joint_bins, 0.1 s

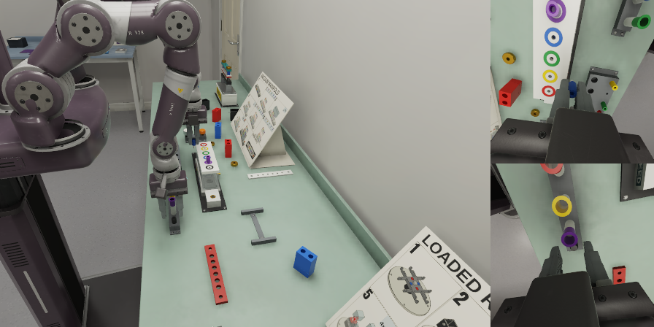R joints 2 44 31 123 0 -19 -86, 283 -198 863, 0 0 -100, 99 -10 0, 36. L joints -19 26 44 89 -1 21 -76, 403 75 938, 0 1 -100, -99 10 0, 13. Torso joints 812. Base. Camera 241 -871 1436, 31 79 -53, 94 -34 4

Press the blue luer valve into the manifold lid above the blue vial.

128 128 128 128 128 128 128 97 121 136 122 117 128 137 135 0 128 128 128 128
